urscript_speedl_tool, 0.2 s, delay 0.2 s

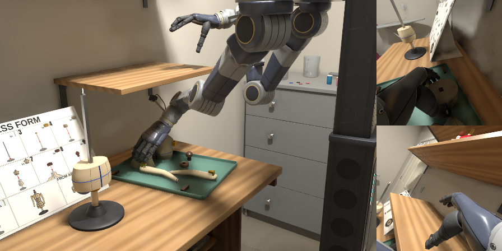R -9 95 1344, -61 74 -27, -74 -66 -12, 96, tips 15 -12 123, 21 106 124, 4 106 125, -13 107 122, -28 104 102. L -185 503 1285, -41 89 22, 47 0 88, 81, tips 15 1 124, 21 -95 125, 4 -95 125, -12 -95 122, -28 -95 107. Base. Camera 560, -1 30 95, 100 3 0

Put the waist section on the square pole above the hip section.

speedl(in_tool([0.000, 0.000, 0.000, 0.00, 0.00, 0.00]), a=5) # right
rq_move(0) # right
set_thumb([0.000, 0.000, 0.000]) # right
set_index([0.000, 0.000, 0.000]) # right
set_middle([0.000, 0.000, 0.000]) # right
set_ring([0.000, 0.000, 0.000]) # right
set_little([0.000, 0.000, 0.000]) # right
speedl(in_tool([0.000, 0.000, 0.000, 0.00, 0.00, 0.00]), a=5) # left
rq_move(67) # left
set_thumb([0.000, -0.005, 0.000]) # left
set_index([0.000, 0.005, 0.000]) # left
set_middle([0.000, 0.000, 0.000]) # left
set_ring([0.000, 0.008, 0.000]) # left
set_little([0.000, 0.005, 0.000]) # left
set_base([0.000, 0.000, 0.00])
